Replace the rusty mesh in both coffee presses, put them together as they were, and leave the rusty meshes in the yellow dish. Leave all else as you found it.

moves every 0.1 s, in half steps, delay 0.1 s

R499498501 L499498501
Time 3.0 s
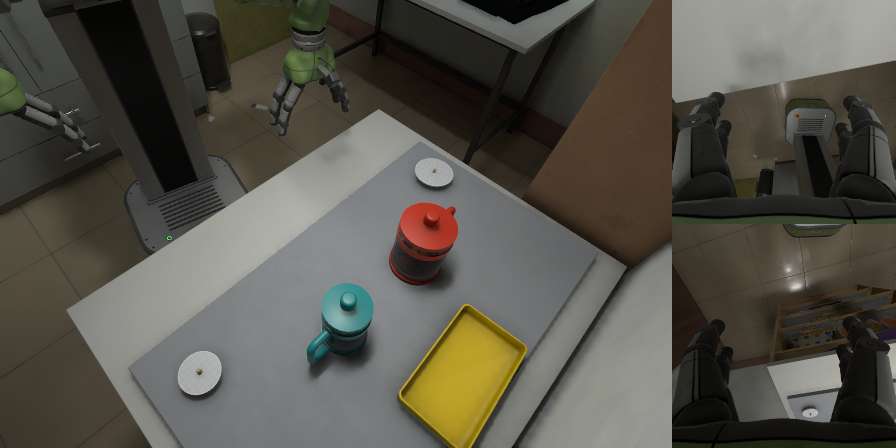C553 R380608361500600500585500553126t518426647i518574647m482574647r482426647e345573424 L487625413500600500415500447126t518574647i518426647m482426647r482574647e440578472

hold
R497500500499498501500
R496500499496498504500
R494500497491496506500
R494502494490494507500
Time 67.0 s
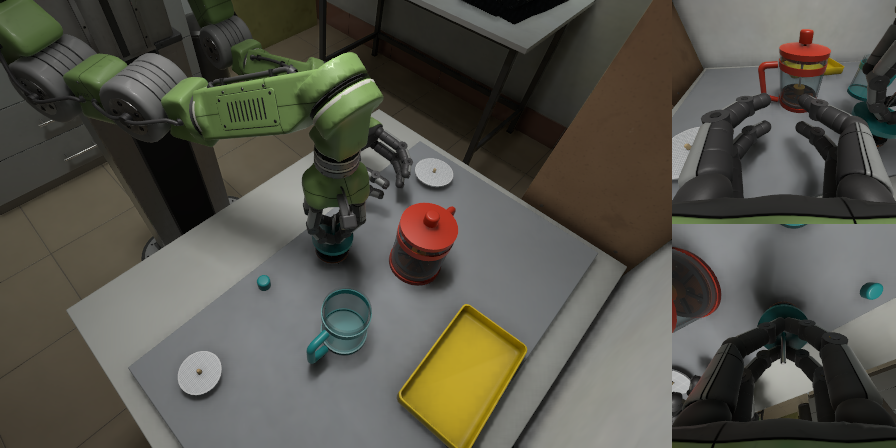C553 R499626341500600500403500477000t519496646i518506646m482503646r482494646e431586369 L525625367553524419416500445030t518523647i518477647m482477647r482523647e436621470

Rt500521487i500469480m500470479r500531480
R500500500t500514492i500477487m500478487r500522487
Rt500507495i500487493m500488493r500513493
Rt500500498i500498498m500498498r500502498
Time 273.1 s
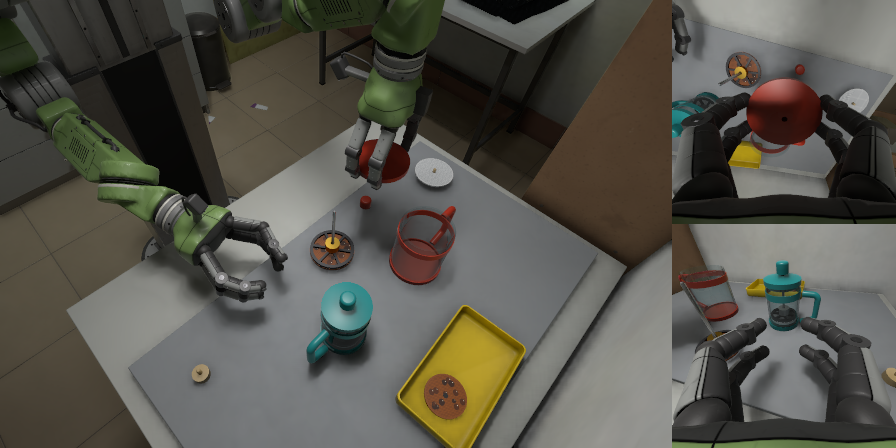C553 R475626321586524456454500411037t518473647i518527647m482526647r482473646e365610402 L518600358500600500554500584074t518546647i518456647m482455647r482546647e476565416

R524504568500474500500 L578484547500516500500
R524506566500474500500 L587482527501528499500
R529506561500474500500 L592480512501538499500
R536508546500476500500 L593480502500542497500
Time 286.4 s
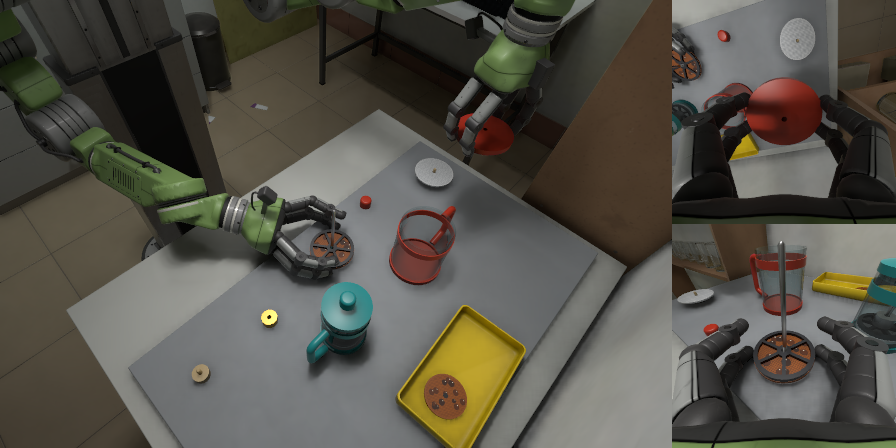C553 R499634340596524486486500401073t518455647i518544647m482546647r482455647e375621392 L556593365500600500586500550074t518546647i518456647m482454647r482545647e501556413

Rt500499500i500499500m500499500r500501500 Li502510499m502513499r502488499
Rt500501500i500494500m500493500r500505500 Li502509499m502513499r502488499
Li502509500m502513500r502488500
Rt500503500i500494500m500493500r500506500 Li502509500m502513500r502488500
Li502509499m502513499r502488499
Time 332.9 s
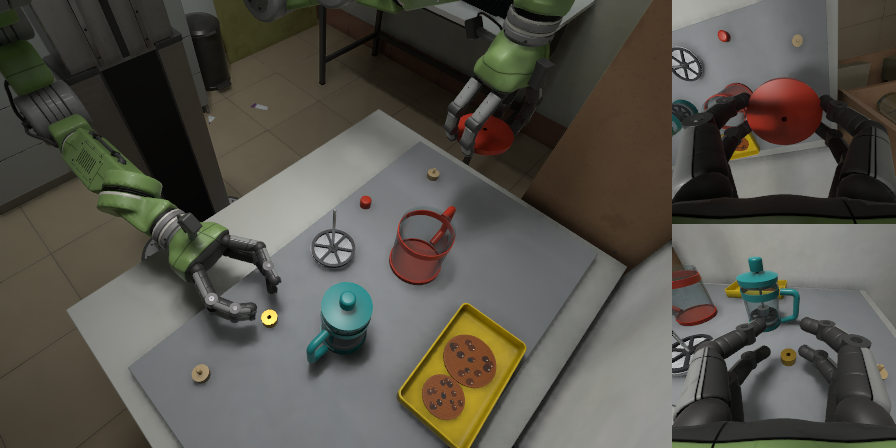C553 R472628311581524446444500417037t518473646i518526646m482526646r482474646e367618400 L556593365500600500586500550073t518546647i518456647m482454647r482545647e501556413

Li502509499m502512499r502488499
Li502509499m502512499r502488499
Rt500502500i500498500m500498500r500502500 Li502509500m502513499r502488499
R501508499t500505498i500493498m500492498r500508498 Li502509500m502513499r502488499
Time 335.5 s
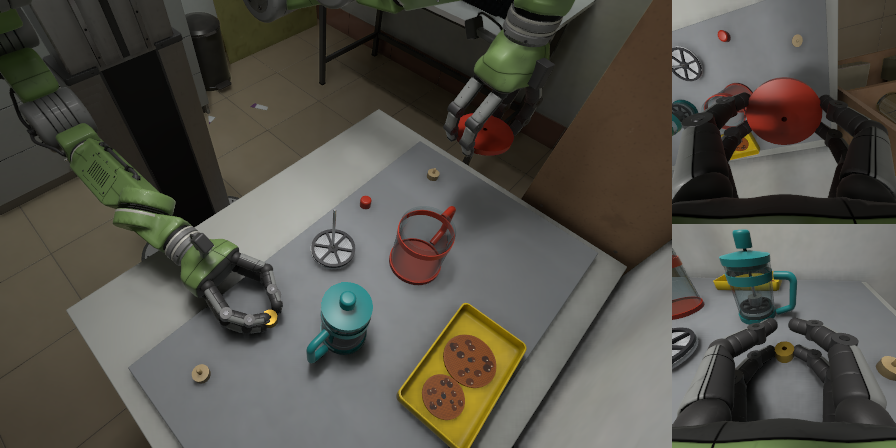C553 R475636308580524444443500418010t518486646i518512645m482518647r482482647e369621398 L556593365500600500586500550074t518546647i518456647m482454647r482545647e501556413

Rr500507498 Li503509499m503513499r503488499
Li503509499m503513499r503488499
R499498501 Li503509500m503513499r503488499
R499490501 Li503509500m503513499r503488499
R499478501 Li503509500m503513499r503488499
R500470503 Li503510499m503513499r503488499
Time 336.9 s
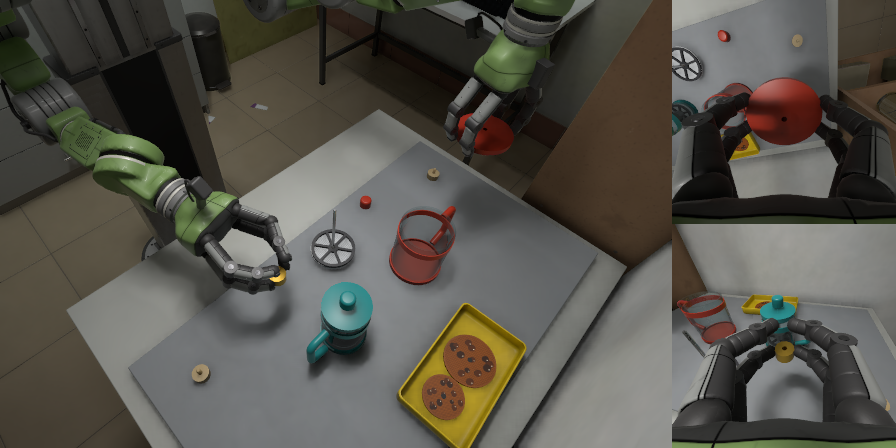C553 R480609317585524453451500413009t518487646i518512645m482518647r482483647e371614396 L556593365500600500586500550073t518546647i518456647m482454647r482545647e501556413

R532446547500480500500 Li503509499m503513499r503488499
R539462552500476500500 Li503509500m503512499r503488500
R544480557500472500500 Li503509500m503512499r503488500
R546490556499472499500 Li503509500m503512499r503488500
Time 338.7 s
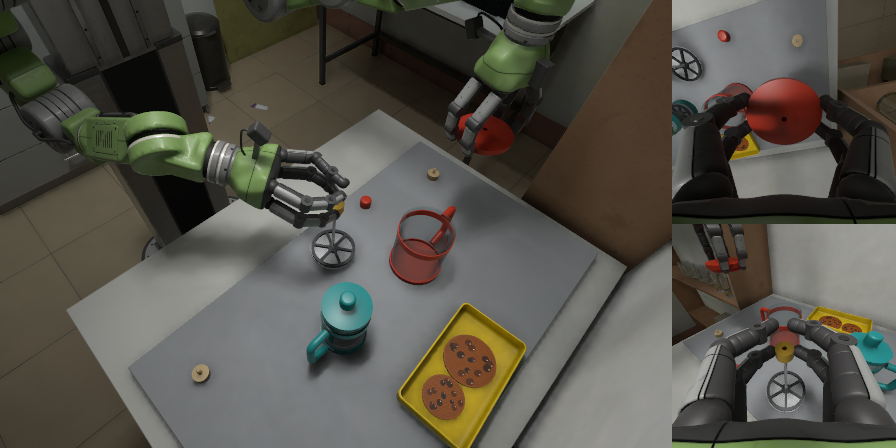C553 R499605340596524487486500401009t518487646i518512645m482518647r482483647e378614390 L556593365500600500586500550074t518546647i518456647m482454647r482545647e501556413

Li503510499m503513499r503488499
R499500501 Li503510499m503513499r503488499
Li503509499m503513499r503488499
Li503509499m503513499r503488499
R499502501 Li503509500m503513499r503488499
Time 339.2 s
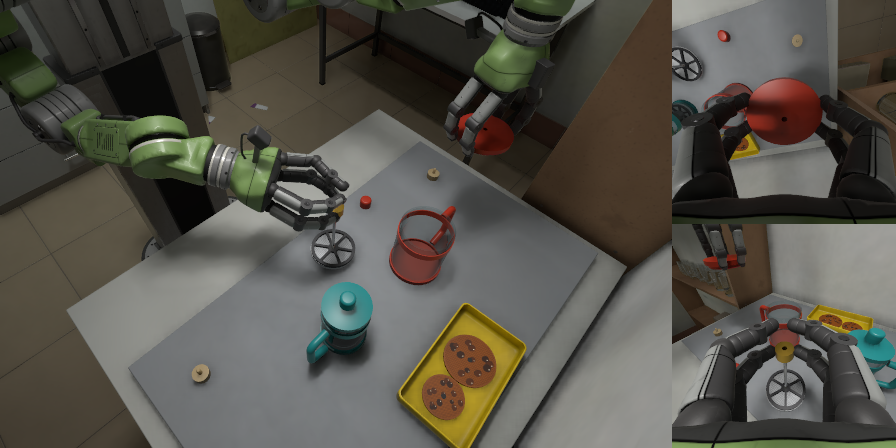C553 R499606340596524487486500401009t518487646i518512645m482518647r482483647e378614390 L556593365500600500586500550073t518546647i518456647m482454647r482545647e501556413

R497514503 Li503509500m503513499r503488499
R497530503 Li503509500m503513499r503488499
R497546500 Li503510499m503513499r503488499
R497554500 Li503510499m503513499r503488499
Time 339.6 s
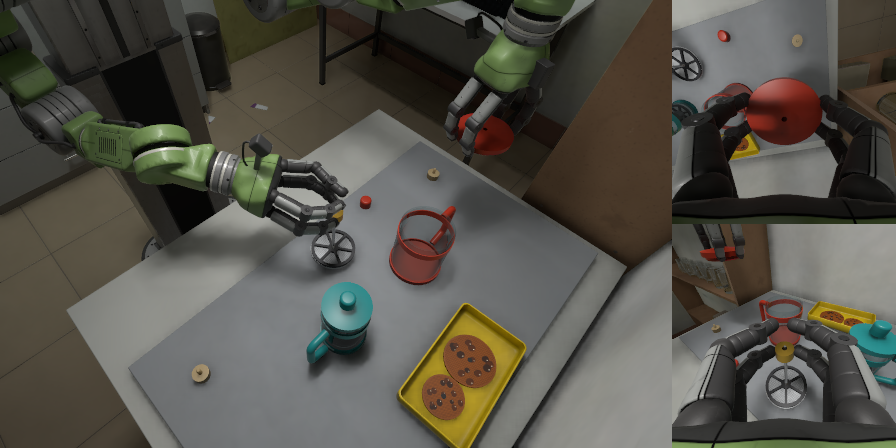C553 R499611340596524487486500401009t518487646i518512645m482518647r482483647e377615391 L556593365500600500586500550074t518546647i518456647m482454647r482545647e501556413

R496556501 Li503509499m503513499r503488499
R497556503 Li503509500m503512499r503488500
R499552501 Li503509500m503512499r503488500
R499542501 Li503509500m503513499r503488500
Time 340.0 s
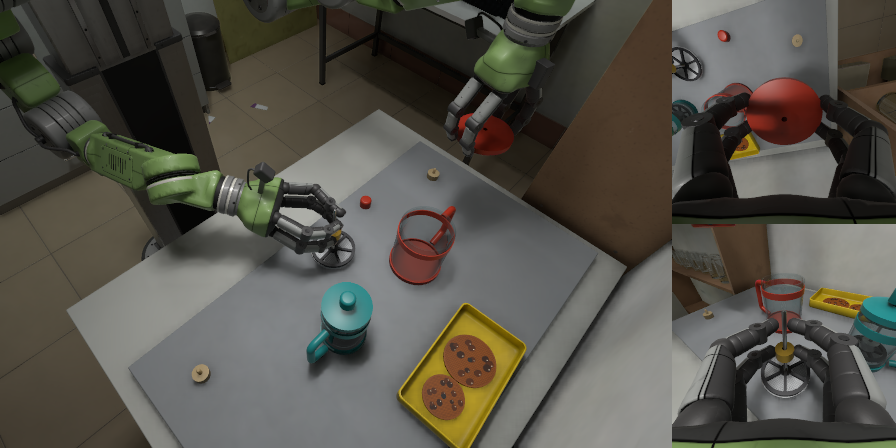C553 R499625340596524487486500401009t518487646i518512645m482518647r482483647e375619392 L556593365500600500586500550074t518546647i518456647m482454647r482545647e501556413

R497532500 Li503510499m503513499r503488499
R497522500 Li503510499m503513499r503488499
Li503509499m503513499r503488499
Li503509500m503513499r503488499
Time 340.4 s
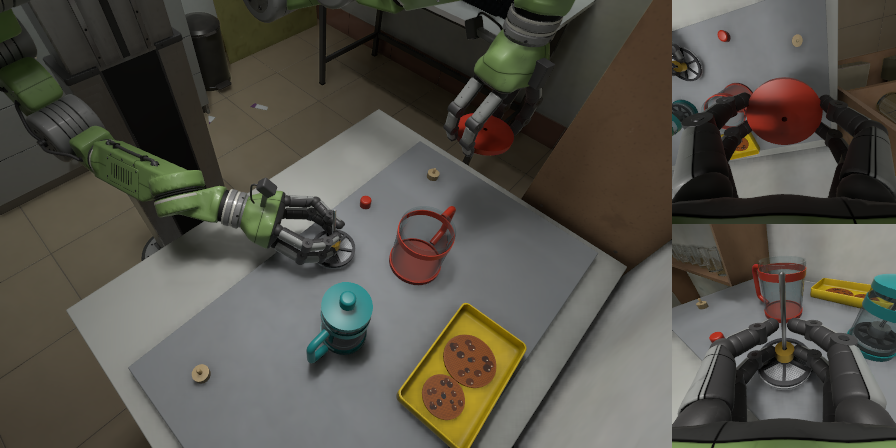C553 R499630340596524487486500401009t518487646i518512645m482518647r482483647e375621392 L556593365500600500586500550073t518546647i518456647m482454647r482545647e501556413

R499498501 Li503509500m503513499r503488499
Li503509500m503513499r503488499
Li503510499m503513499r503488499
Rt500497500i500503501m500496499r500503499 Li503510499m503513499r503488499
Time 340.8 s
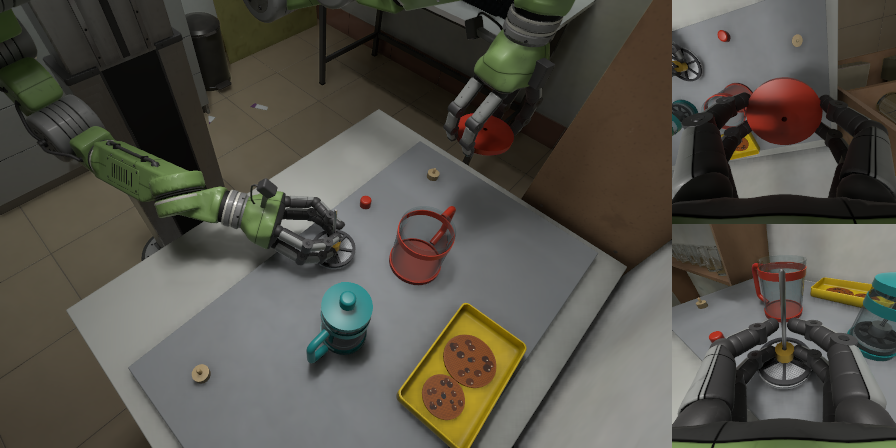C553 R499631340596524487486500401009t518487646i518512645m482518647r482483647e375621392 L556593365500600500586500550074t518546647i518456647m482454647r482545647e501556413

Rt500492501i500509502m500502500r500497500 Li503510499m503513499r503488499
Rt500489501i500512502m500506500r500493500 Li503509499m503513499r503488499
Ri500510501m500507500r500493500 Li503509499m503512499r503488499
Rr500495500 Li503509500m503512499r503488499
R497500503m500502500r500498500 Li503509500m503513499r503488499
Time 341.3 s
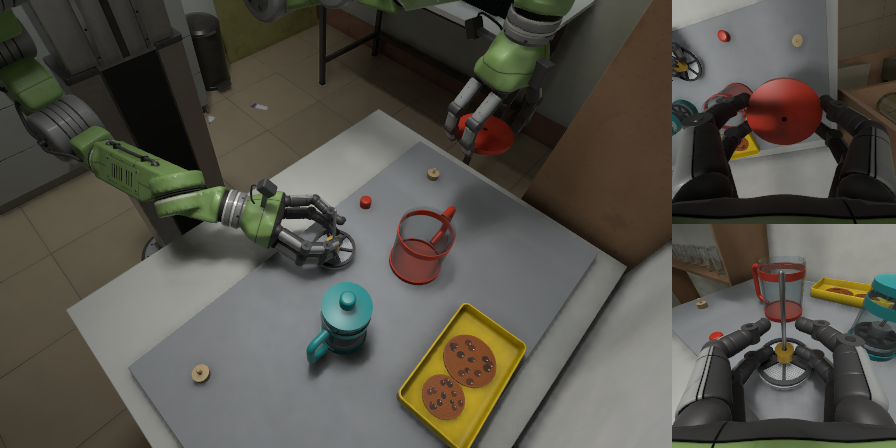C553 R499630340596524487486500401029t518477647i518522647m482523647r482477647e375621392 L556593365500600500586500550073t518546647i518456647m482454647r482545647e501556413

Li503509500m503513499r503488499
Li503510499m503513499r503489499
Li503510499m503513499r503489499
Li503510499m503513499r503488499
Li503509500m503512499r503488500
Li503509500m503512499r503488500
R496498501t500498500i500502500m500501500r500499500 L494498500i503509500m503512499r503488500
R486494503 L482500495500496500500i503509499m503513499r503488499
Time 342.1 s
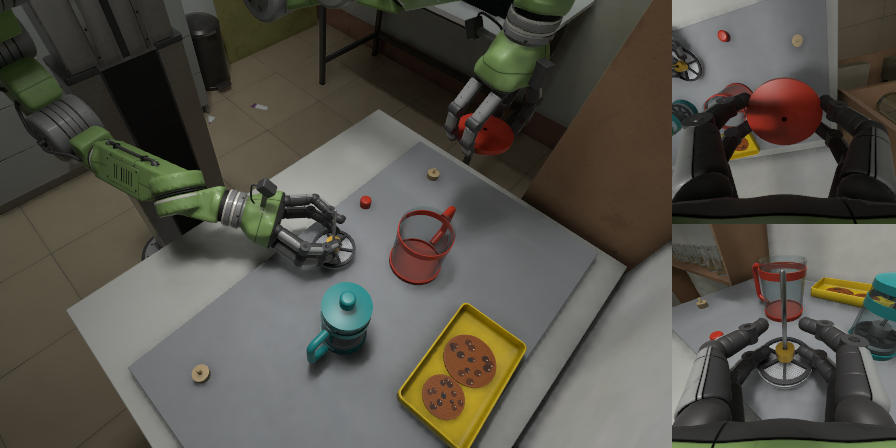C553 R499630340596524487486500401033t518476647i518524647m482525647r482475647e375621392 L556593365500600500586500550074t518546647i518456647m482454646r482545647e501556413

R472492505500502500500 L468504490500488500500i503509499m503513499r503488499
R457488508 L448508481500480500500i503509499m503513499r503488499
R446484508499504499500 L434510475500476500500i503509500m503513499r503488499
R445484495499510499500 L428512472500474500500i503509500m503513499r503488499
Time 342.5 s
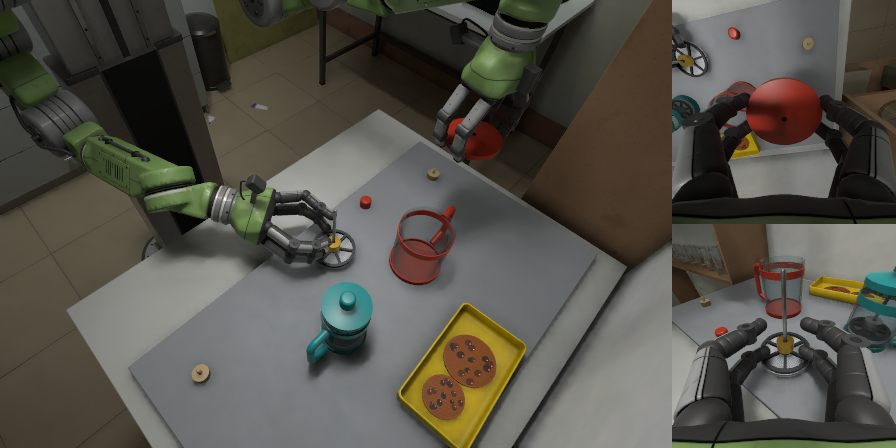C553 R492629341596524485485500401036t518474647i518526647m482526647r482474647e368620397 L548595362500600500580500560074t518546647i518456647m482454646r482545647e494558412

R449488479500514500500 L427512470499472501500i503509500m503513499r503488499e461516491
R460492461500520500500 L430514470499472501500i503510499m503513499r503489499e465520489
R467494446500524500500 L431514469501472501500i503510499m503513499r503489499e466516488
R469492436500526500500e501494501 L431514469501472501500i503510499m503513499r503488499e465512489
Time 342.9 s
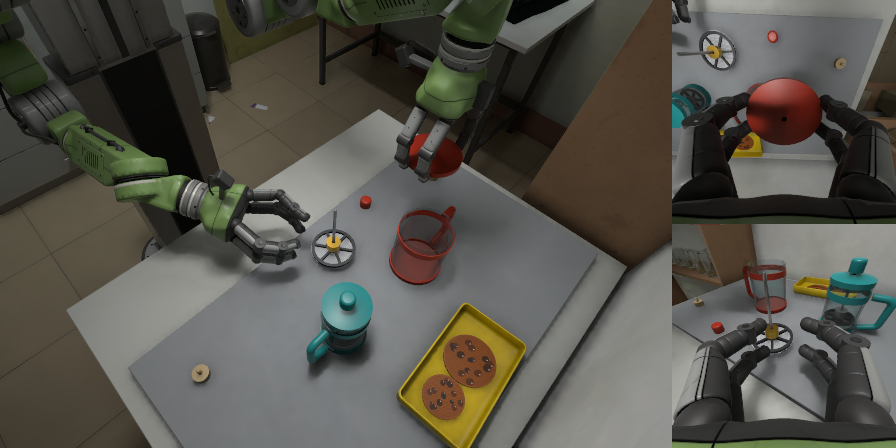C553 R483627337594524476475500403036t518474647i518526647m482526647r482474647e364618401 L534597356500600500568500573074t518546647i518456647m482454646r482545647e487561412

R469496433500528500500e503502500 L430514470500472500500i503509500m503512500r503488500e463512491
R467494434499530499500e506504497 L428514472500472500500i503509500m503512500r503488500e465512492
R469492439499528499500 L428512472499472501500i503509500m503512500r503488500e468512490
R477494453500522500500e506496497 L428512472500474503500i503510499m503513499r503488499e468510490
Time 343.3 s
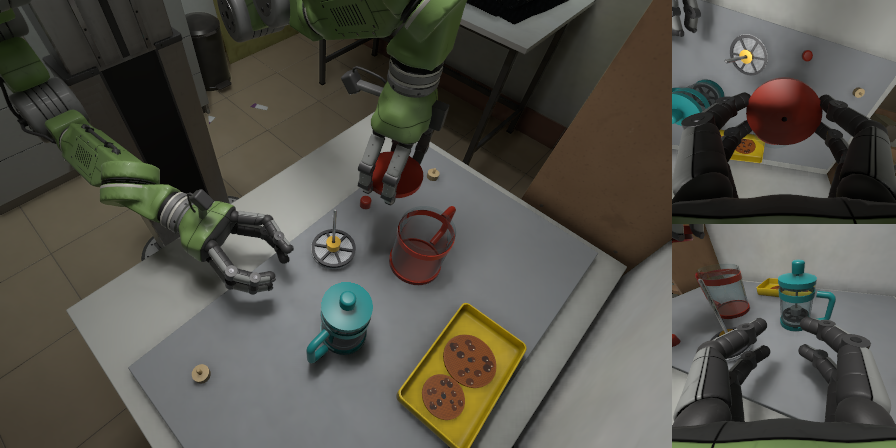C553 R476626321587524457456500410036t518474647i518526647m482526647r482474647e365618401 L519601349501600500550499586074t518546647i518456647m482454647r482545647e478564410

R484498469500514500500 L431512472500474503500i503510499m503513499r503488499e469508488
R492498486500508500500 L440512475500476500500i503510499m503513499r503488499e472512488
R497498497 L449512479500480500500i503509499m503513499r503488499e476512490
L466514488500486500500i503509499m503513499r503488499e486514494
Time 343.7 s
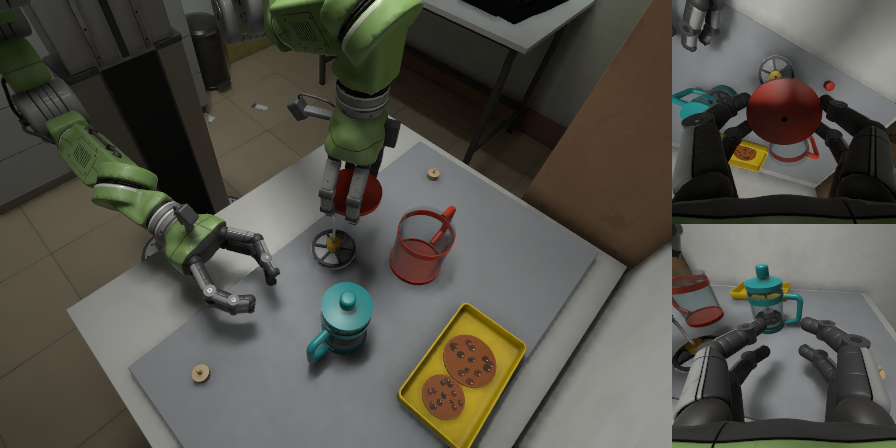C553 R472625313582524448446500416036t518474647i518526647m482526647r482474647e366618401 L504604342500600500532500595073t518546647i518456647m482454647r482545647e471566407

L483516497499494501500i503509500m503513499r503488499
L496510501i503509500m503513499r503488499
L500502503i503509500m503513499r503488499
L500500503500500500500i503510499m503513499r503489499
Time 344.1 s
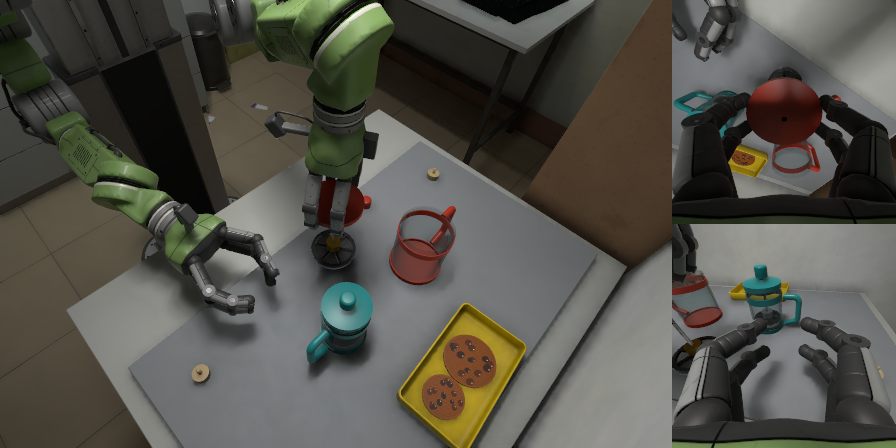C553 R472625313582524447446500416036t518474647i518526647m482526647r482474647e366618401 L499607340500600500526500597074t518546647i518456647m482454647r482545647e469569407

Li503510499m503513499r503489499
Li503510499m503513499r503488499
L500502506i503509500m503512499r503488500
L501506507i503509500m503512499r503488500
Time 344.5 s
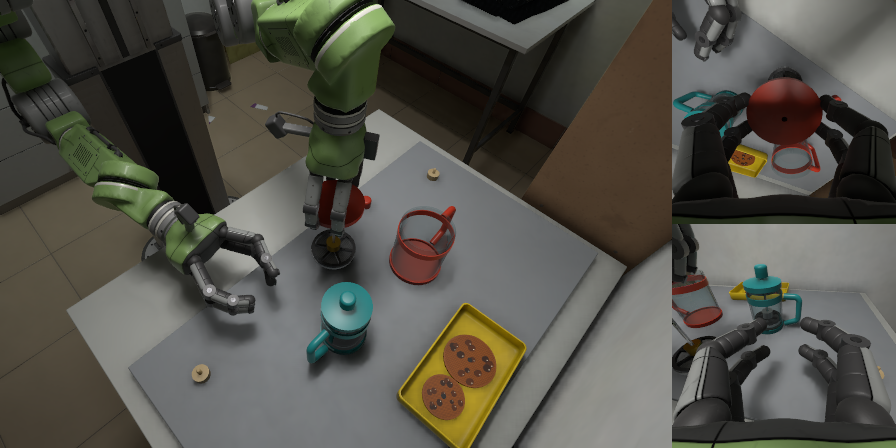C553 R472625313582524447446500416036t518474647i518526647m482526647r482474647e366618401 L499607340500600500526500597073t518546647i518456647m482455647r482546647e469570407

L503506506i503509500m503512499r503488500
L500506503i503509499m503513499r503488499
L500506503i503509499m503513499r503488499
L500506503i503509499m503513499r503488499
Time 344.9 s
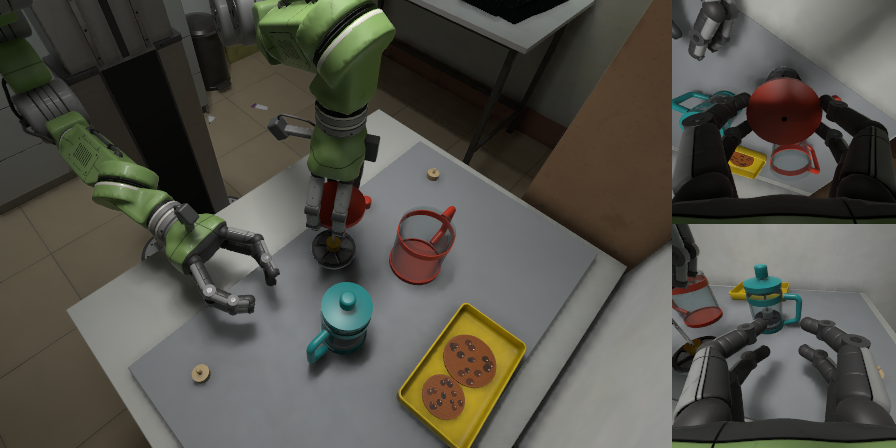C553 R472625313582524447446500416036t518474647i518526647m482526647r482474647e366618401 L500608341500600500526500597074t518546647i518456647m482454647r482545647e469571407

L499504501i503509500m503512499r503488499
Re500482500 Li503509500m503512499r503488499e500504497
Li503509500m503513499r503488499
Li503510499m503513499r503489499
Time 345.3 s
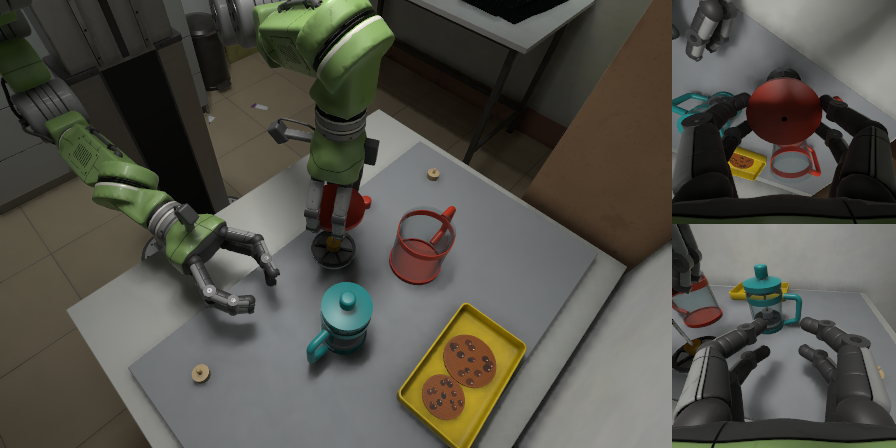C553 R472625313582524447446500416036t518474647i518526647m482526647r482474647e366617401 L500610340500600500526500597074t518546647i518456647m482454646r482545647e469572407

L499502504i503510499m503513499r503489499
L500512503i503510499m503513499r503489499
L500526503i503509499m503513499r503488499
L501540504i503509500m503513500r503488500
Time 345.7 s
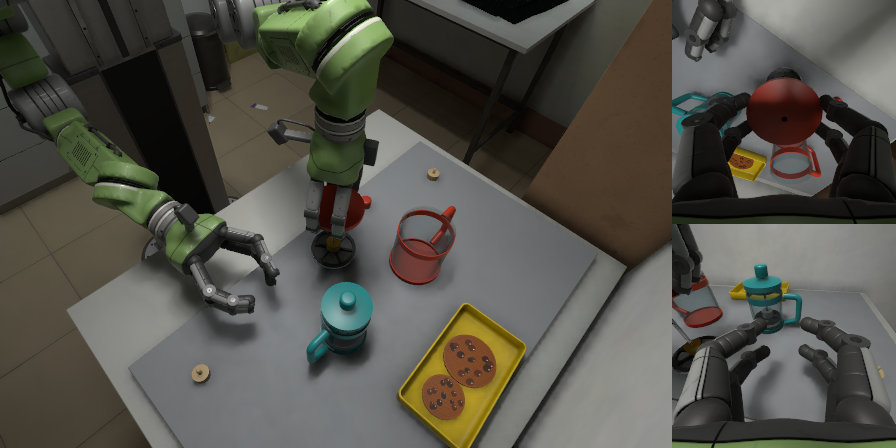C553 R472625313582524447446500416036t518474647i518526647m482526647r482474647e366616401 L500611341500600500526500597073t518546647i518456647m482454646r482546647e469573407

L501548504i503509500m503513500r503488500
L499550504i504509500m503513500r503488500
Re501502499 L499548504i504510499m504513499r504488499e499528504
L500542503i504510499m504513499r504488499
